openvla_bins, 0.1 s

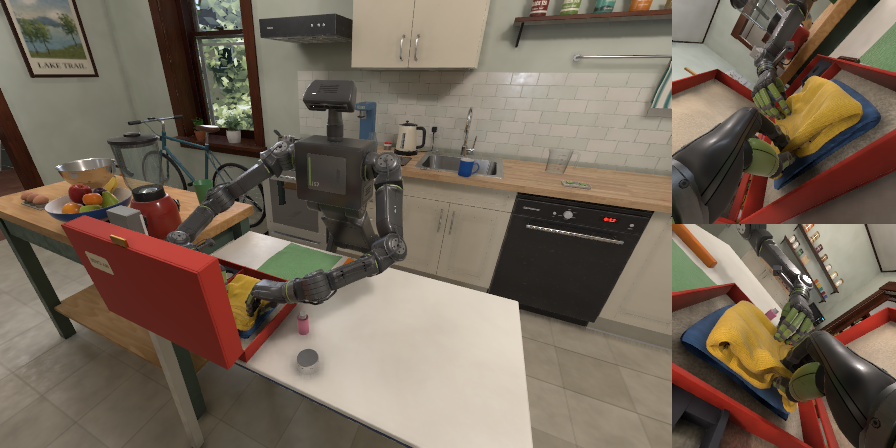R -350 220 919, 31 95 4, 82 -24 -51, 1, tips 16 36 124, 22 53 127, 2 52 127, -13 48 122, -28 49 109. L -226 247 872, -50 78 38, 80 58 -14, 1, tips 16 -37 124, 22 -54 127, 9 -53 126, -13 -48 122, -28 -49 109. Base. Camera 1469, 1 -89 -45

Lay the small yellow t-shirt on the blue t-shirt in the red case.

127 127 128 129 128 129 0 126 112 136 129 141 133 128 138 131 128 133 128 127 134 128 129 128 128 128 128 127 0 126 144 136 129 116 132 128 119 130 128 123 128 128 122 128 128 128 128
